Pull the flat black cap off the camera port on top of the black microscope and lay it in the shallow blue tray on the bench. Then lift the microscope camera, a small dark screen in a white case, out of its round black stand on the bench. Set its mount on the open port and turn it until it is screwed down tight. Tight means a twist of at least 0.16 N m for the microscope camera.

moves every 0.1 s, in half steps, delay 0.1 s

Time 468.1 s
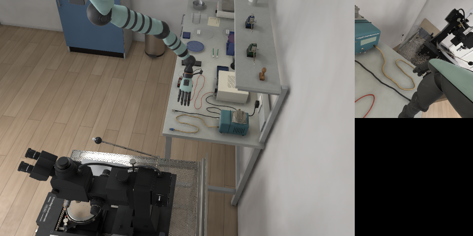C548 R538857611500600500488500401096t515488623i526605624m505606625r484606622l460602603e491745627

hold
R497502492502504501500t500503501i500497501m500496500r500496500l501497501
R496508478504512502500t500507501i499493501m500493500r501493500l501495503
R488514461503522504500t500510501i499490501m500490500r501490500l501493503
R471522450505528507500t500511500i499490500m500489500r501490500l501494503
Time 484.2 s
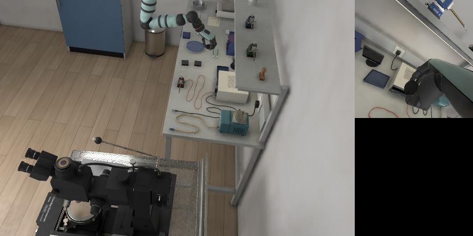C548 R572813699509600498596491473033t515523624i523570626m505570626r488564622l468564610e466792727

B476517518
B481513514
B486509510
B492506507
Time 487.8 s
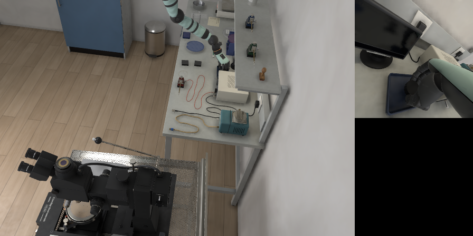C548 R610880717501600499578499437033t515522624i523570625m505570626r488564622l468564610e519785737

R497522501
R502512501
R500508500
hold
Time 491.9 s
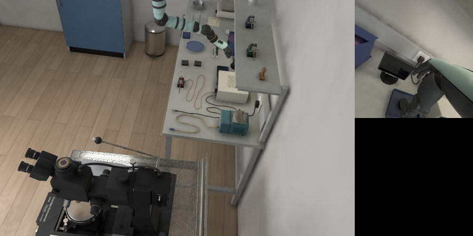C548 R607849729524597497593476473090t515495624i525599625m505599626r485599622l462596606e488793735

R557470529496482496500i500505499r499506500
R570488522496484503500
R566494515498488504500
R546496510499492502500
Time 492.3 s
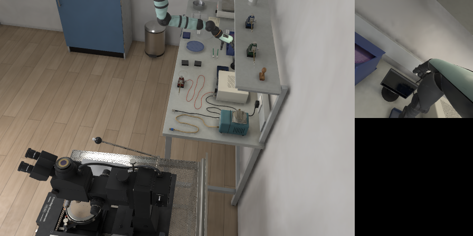C548 R620843735526596497596474487096t515488623i526605625m505606626r484607622l461599605e500791736

R524498505499494502500
hold
hold
hold
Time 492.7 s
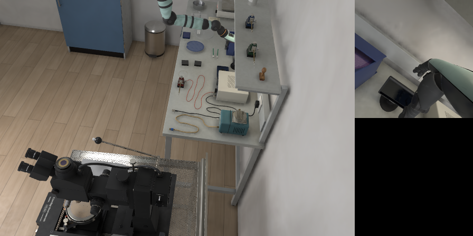C548 R625843736525597498596475490096t515488623i526606624m505606626r484607622l461599605e503790736

R514516498500500504500
R529532496502500510500
R542544496502500514500
R540558496501500521500
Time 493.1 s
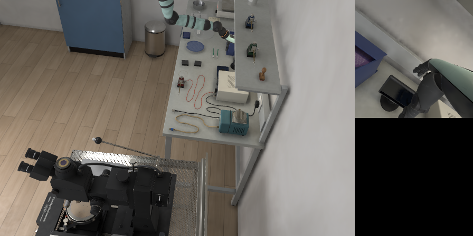C548 R629848736520598498597480490096t515488623i526606624m505606626r484607622l461599605e513787736

R533560496503500521500
R520558496503502521500
R506552496503502517500
R501542498501500512500
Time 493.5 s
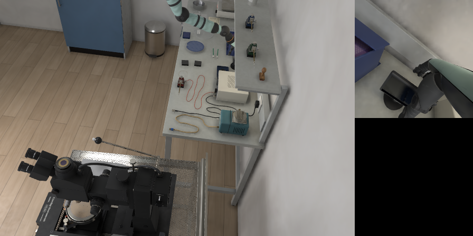C548 R634861735504600500599496489096t515488623i526606624m505606626r484607622l461599605e529779735

R492534498
R495520502
R496510500
hold
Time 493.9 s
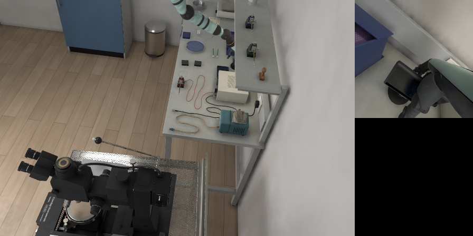C548 R633868735500600500599500489096t515488623i526606624m505606626r484607622l461599605e533777735

hold
hold
Rt500507502i500498501m500498500r500498500l501497501
Rt500510501i500495501m500495499r500495500l501495503
Rm500496500l501495502
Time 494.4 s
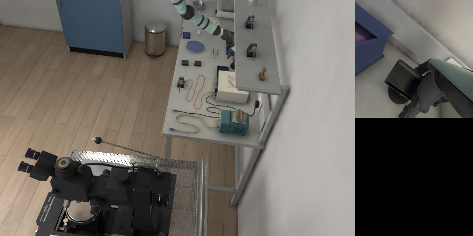C548 R633868735501600500599499489095t515494624i526603625m505604625r484604622l462594607e533777735

Rt500505500i500495500m500495500r500496499l501495502
Rt500505500i500495500m500495500r500496500l500498501
Rt500506500i500495500m500495500r500496500l501496501
Rt500506500i499495500m500495500r500495500l501496501
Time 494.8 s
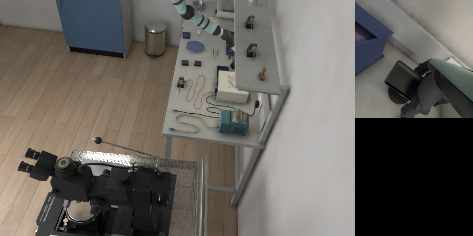C548 R633868735501600500599499489081t515501624i525596625m505598625r485599622l463590609e533777735

Rt500506500i500495500m500495500r500496500l501496501
Rt500506500i500500501m500495500r500496500l501495500
Rt500501500i500499500m500499500r500495500l501497500
Rt501512500i499491501m500497500r501494500l499503500
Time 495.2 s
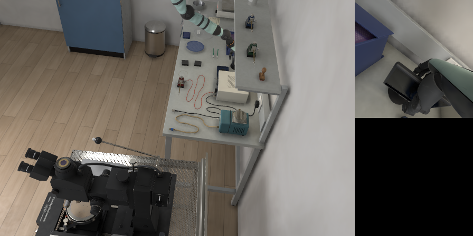C548 R633868735501600500599499489073t515507624i525595626m505594625r485593622l464584609e533777735

Rt501525497i499484500m500492499
Rt502535494i498479500m500488499
Rt501524495i498478499m500487499
Rt502526493i498473497m500482498r500497500l500498500
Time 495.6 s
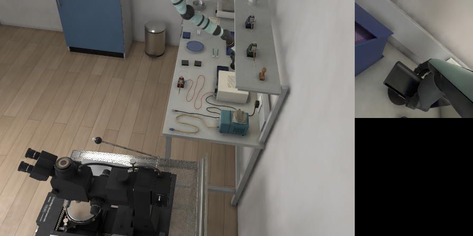C548 R633868735501600500599499489058t515520624i525592626m505593625r485589622l463588610e533777735

Rr501494500l501495500
Rm500482498l501496500
Ri498474498l500499499
hold
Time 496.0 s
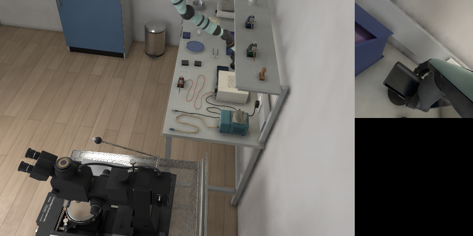C548 R634868735501600500599499489057t515519624i525591625m505591625r486583622l465579612e533777735

hold
R497496501
R499488502
R499474502
R495460502
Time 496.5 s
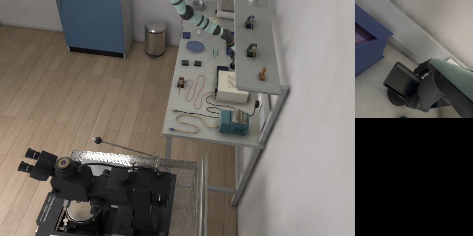C548 R633865735501600500599499489057t514519624i524591625m505591625r486583622l465579612e530779735

R473454500501498498500
R453452499501494494500
R428456497499492488500
R417454496498492486500
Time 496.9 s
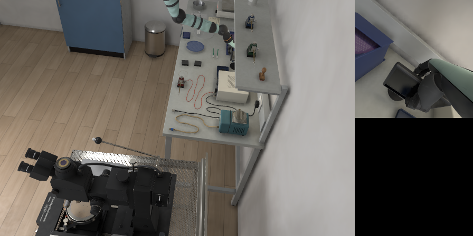C548 R623855735506600500600494493057t514519624i524590625m505591625r486583622l465579612e512788735

R420452482499496488500
R436446463500502491500t503528493i498475498m500484498r500499500l499504498
R453444443500510496500
R460444428500516500500
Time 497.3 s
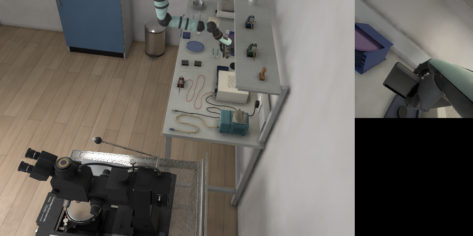C548 R608844728512599499599488492057t514518624i524590625m505591625r486582622l465579612e492792734

R463440423500518500500
R458440423502520501500
R455442426501520503500
R451442428499518502500
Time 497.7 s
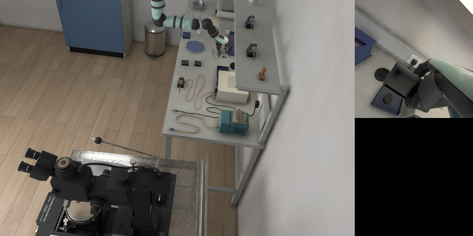C548 R598831711511599498597488477057t514518624i524590625m505591625r486582622l465579612e485793733

R444440434499520502500
R439440438499520502500
R437440444501520503500
R431442445501520503500
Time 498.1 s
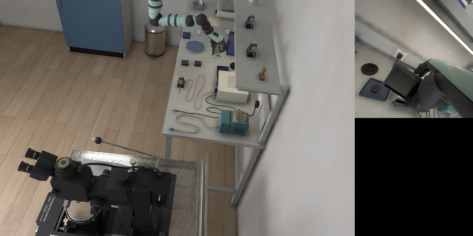C548 R584818697510599496592490463057t514518624i524590625m505591625r486582622l465579611e479793735

R430444452500518500500
R434450462499516502500
R454464475499512502500
R477478484500508500500i498475498l499503498
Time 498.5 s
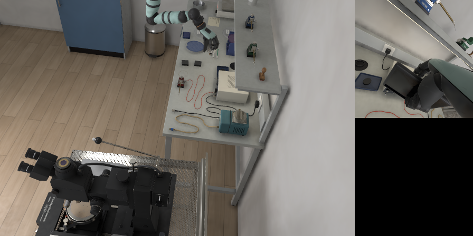C548 R571808690509599495587490452057t514518624i524590625m505591625r486582622l465579611e474793738

R486484488
R490490493502502501500
R495496497502502501500
hold
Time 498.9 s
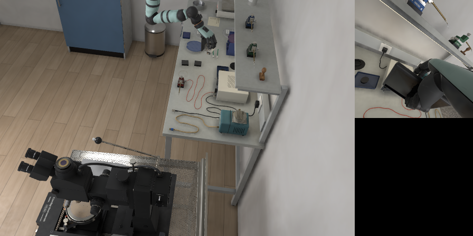C548 R568806688508600495586490450057t514518624i524590625m505591625r486582622l465579612e474793738

hold
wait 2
B501500500
B504497497
B509493493
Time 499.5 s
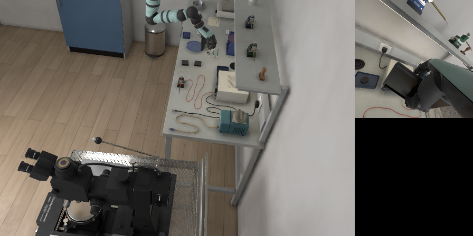C548 R568806687508600495586491450057t514518624i524590625m505591625r486582622l465579612e474793737

B515489489
B521485485
B526481481
B530477477
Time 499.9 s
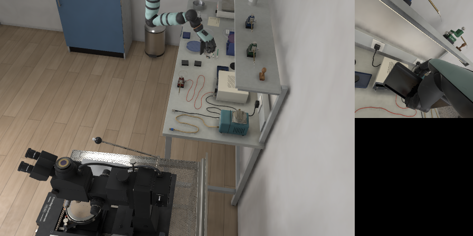C548 R566806672508600495584490446057t514518624i524590625m505591625r486582622l465579612e474793727

B534473474
B539470471
B543467467
B546465465
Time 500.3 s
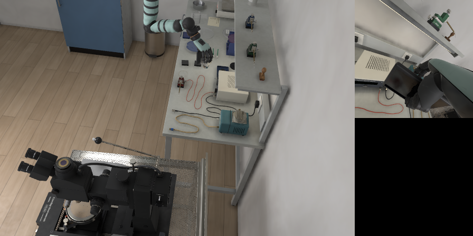C548 R558806644508600494578490439057t514518624i524590625m505591625r486582622l465579611e472793706

B549463463
B552461461
B554459459
Ri499475498l499503498 B555458459
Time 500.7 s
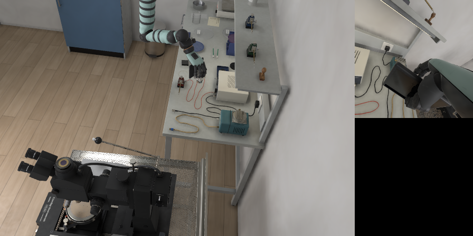C548 R545806606507600493570490430057t514518624i524590625m505591625r486582622l465580611e466793679

B556458458
B556457457
B556457458
B555458459
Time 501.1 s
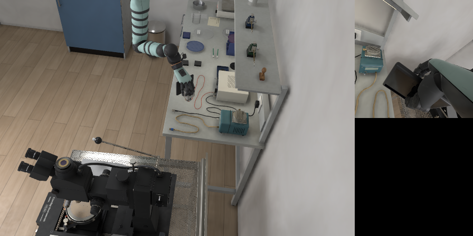C548 R525806568506600493561491421057t514518624i524590625m505591625r486582622l465579612e457793650

B553460460
B551461461
B549463463
B546465465
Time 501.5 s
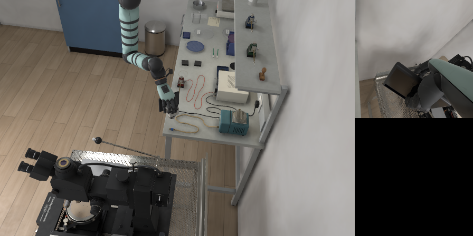C548 R502806534505600492551491414057t514518624i524590625m505591625r486582622l465579612e444793624

B543468468
B539471471
B535474474
B530478477
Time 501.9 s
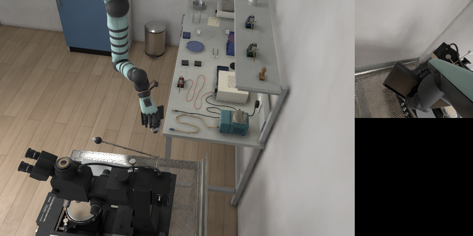C548 R482806511504600492543491410057t514518624i524590625m505591625r486582622l465579612e433793606

B525482481
B520486485
B515489489
B509493494
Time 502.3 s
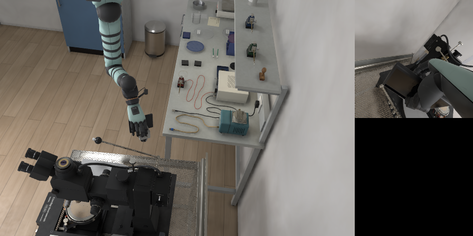C548 R471806500504600491538491408057t514518624i524590625m505591625r486582622l465579612e426793597

hold
hold
hold
hold
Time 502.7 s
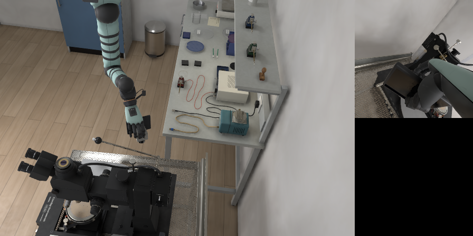C548 R470806499504600491538491408057t514518624i524590625m505591625r486582622l465580611e426793596

hold
R489486486498504499500i499475498m499484497l499503498
R478472469498510499500
R464456451498514499500
R451446442496518498500
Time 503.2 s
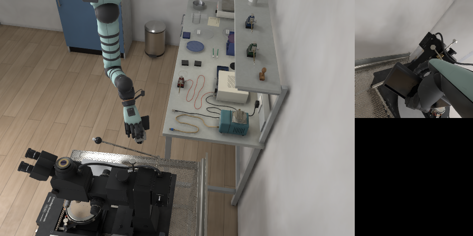C548 R467803494504599490533490406057t514518624i524590625m505591625r486582622l465579612e428793590

R443440440496518500500
R437440444496518500500
R433438446496520500500
R430438452496520500500
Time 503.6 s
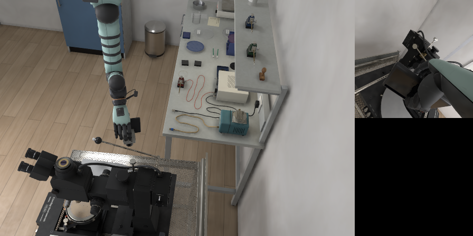C548 R454790481503599487519486403057t514518624i524590625m505591625r486582622l465579612e431792576

R428436457496520500500
R427436463496520500500
R424436469496520500500
R421436474495518502500
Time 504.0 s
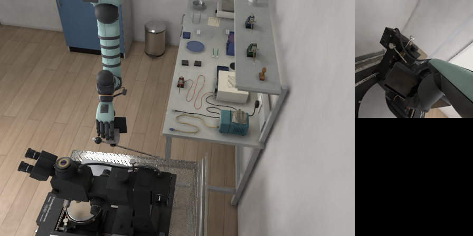C548 R438776472501599483504483402057t514518624i524590625m505591625r486582622l465579612e429789562

R421436478495518502500
R421436483496518500500
R423436484497518501500
R427438481499516502500
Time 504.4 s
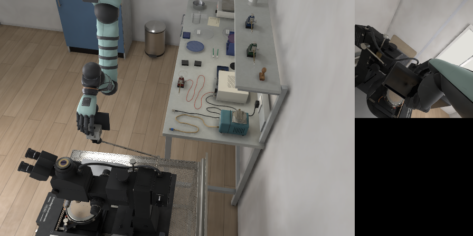C548 R420762467499598479490479403057t514518624i524590625m505591625r486582622l465579612e424784549

R443444462500512500500
R460448442503508499500
R475452425507504499500
R482456415509500500500
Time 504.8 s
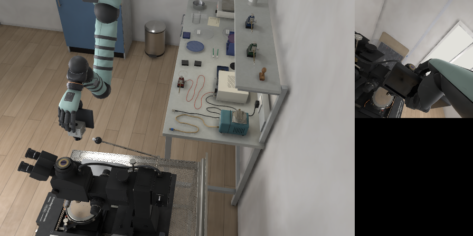C548 R409750457497598481482481403057t514518624i524590625m505591625r486582622l465579611e418774533

R488466413513500500500
R489476416517500497500
R490488421515496496500t504528493i499475498m499484498l499503498
R491496428513490497500
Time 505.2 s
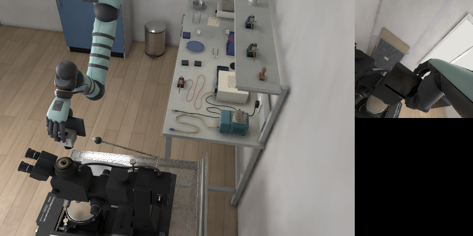C548 R406744439499600493483493402057t514518624i524590625m505591625r486582622l465580611e416758517

R491504437510486498500
R490506444507482499500
R492508458503484499500t503528493i499475498m499484497l499503498
R494506472500488500500i499475498m499484497l499503498
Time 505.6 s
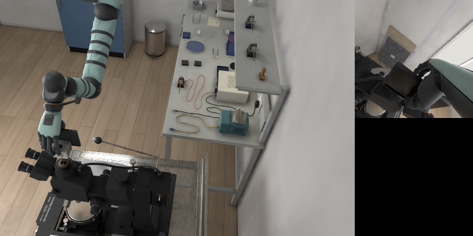C548 R404745426501600501494501400057t515518624i524590625m505590625r486582622l465579612e416748510

Ri499475498m499484497l499503498
R500500496i499475498m499484498l499504498
Ri499475498m499484498l499504498
R500498500i499475498m499484498l499504498
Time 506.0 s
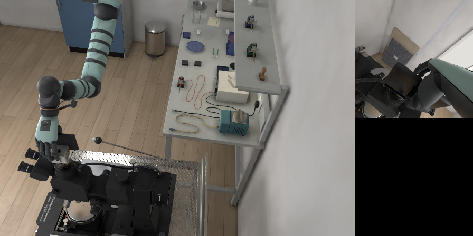C548 R403746423501600501498501400057t515518624i524590625m505590625r486582622l465579612e416747509

Ri499475498m499484497l499503498
R500500500499498502500t502528493i499475498m499484497l499503498
R500502500497496501500i499475498m499484497l499503498
R500504500i499475498m499484497l499504498
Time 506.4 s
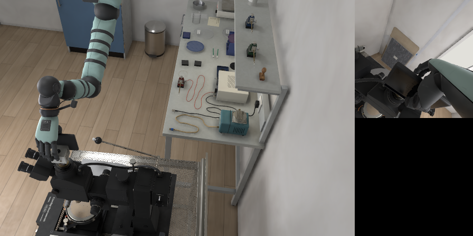C548 R403746423500600500499500400057t515518624i524590625m505590625r486582622l465579612e416748510

R500504500i499475498m499484497l499504498
R500506500i499475498m499484497l499504498
R500504500t503528493i499475498m499484497l499504498
R500504500i499475498m499484497l499504498
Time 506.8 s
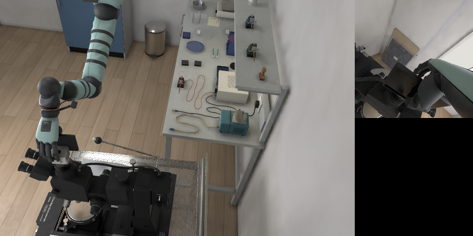C548 R403747424500600500500500400057t514518624i524590625m505590625r486582622l465579612e416749510

Ri499476498m499485498l499503498
R500502500502506501500i499476498m499485498l499503498
R501502498500514500500i499476498m499485498l499503498
R501502498500522500500i499476498m499485498l499504498
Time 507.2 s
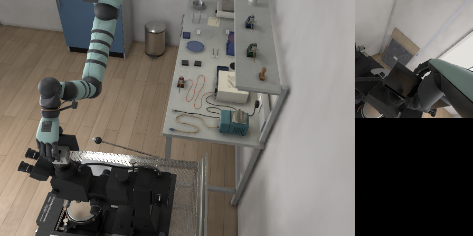C548 R403747424500600500496500400057t514518624i524590625m505590625r486582622l465579612e416750511

R503502499502528501500i499476498m499485497l499504498
R503502499502532501500i499476498m499485497l499504498
R503502499500532500500i499476498m499485497l499503498
R503502499500532500500i499476498m499485498l499503498
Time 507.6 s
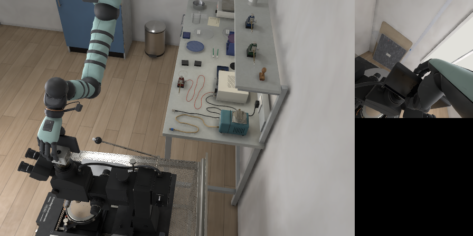C548 R404748424500600500475499403057t514518624i524590625m505590625r486582622l465579612e414751512

R503502499503532499500i499477498m499485498l499503498
R503502499503528499500i499477498m499485498l499504498
R501502498500520500500i499476498m499485497l499504498
R501500498500510500500i499476498m499485497l499504498
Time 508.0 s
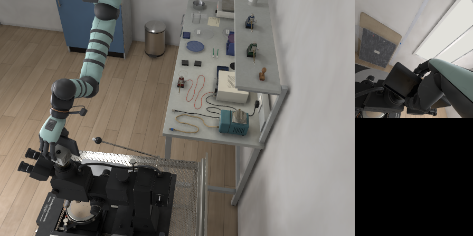C548 R405748424500600499455499411057t514518624i524590625m505590625r486582622l465579612e413748510

R499496497i499477498m499485497l499504498
R499494497t504529493i499476498m499485498l499504498
R499492497i499476498m499485497l499503498
Ri499476498m499485497l499503498
Ri499476498m499485497l499503498
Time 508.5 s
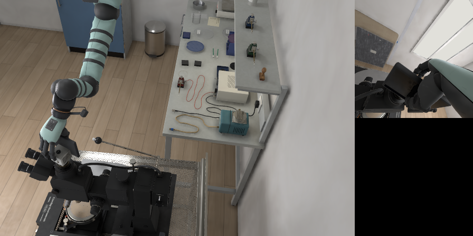C548 R405747424500600500453500412057t515518624i524590625m505590625r486582622l465579612e413747510

Ri499476498m499485497l499504498
Ri499476498m499485497l499504498
R500498500i499476498m499485497l499504498
Ri499476498m499485497l499504498
Ri499476498m499485497l499503498
Ri499476498m499485497l499503498
Rt503524494i500480499m499487498l500500499
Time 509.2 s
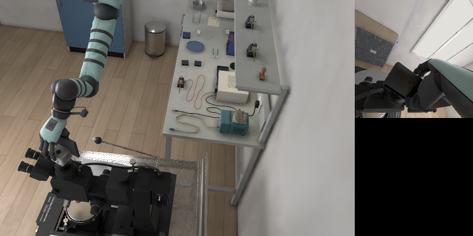C548 R405747424500600499453499412057t515518624i524590625m505590625r486582622l465578612e413747510

R499496497t501510498i500491500m499494499l500502500
R499494497t500499500i500501500m500501500l500501500
Rr500501500l499503500
Ri500501500m500501500r500502500
R500498500t500501500i500501500m500501500l499503499
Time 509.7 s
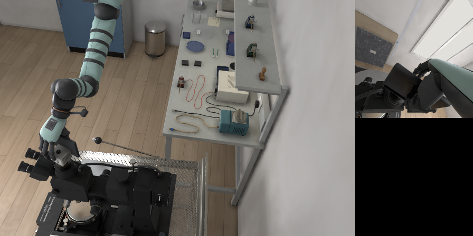C548 R405747424500600499453499412062t514515624i525591625m505592625r486583622l465578612e413747510

Rt500499500i500502500m500502500r500503500l499504499
Rt500494500i501505500m500506500r499506500l498509498
Rt501485500i501508500m500508500r499509500l497514496
Rt501479499i501507500m500510500r499511500l496516495
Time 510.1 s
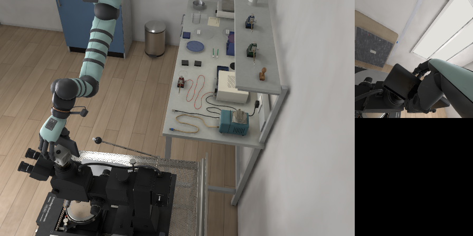C548 R405747424500600499453499412074t515509624i525597625m505597625r485590622l464586610e413747510

R500500500t501483500i501506500m500509500r499511500l497515494
Rt500488499i501506499r499510500
Rt500493499r499508500l499507497
Rr499506500
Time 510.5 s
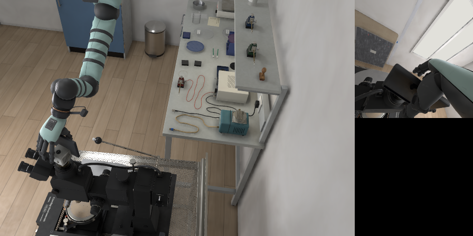C548 R405747424500600500453500412096t515490623i526606624m505606625r484603622l461600604e413747510

hold
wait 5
R500498500
R500494500497500501500
R501488498495498502500
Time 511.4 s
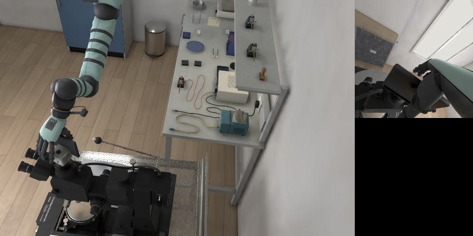C548 R405746424500600499453499412096t515488623i526606624m505606625r484606622l461600604e413747510

R502480496491492504500
R504468496486488506500
R514466494481484506500
R525470490480478504500
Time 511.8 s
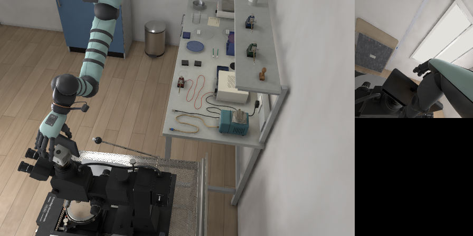C548 R406740422496599488461488409096t515488623i526606624m505606625r484606622l461600604e413748510

R535472488479476501500
R538474488477476502500
R534472490473476504500
R526470493472480506500
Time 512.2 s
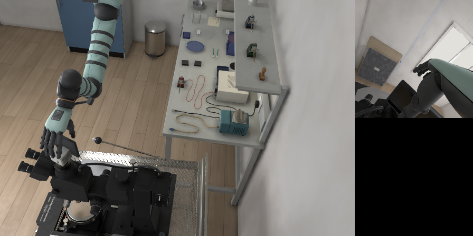C548 R414734419498596471479471407096t515488623i526606624m505606625r484606622l461600604e417754514

R518466496471484508500
R509466500471488508500
R503476504479492507500
R498484504486496506500
